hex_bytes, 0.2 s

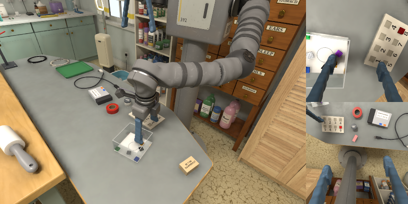R -56 163 735, 0 100 0, -87 0 49, 124. L -9 462 452, 2 98 18, 50 -17 85, 100. Camera 495, 2 60 80, 100 -3 0

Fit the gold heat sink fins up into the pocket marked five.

8008008008008008000008247E17FD800800800320
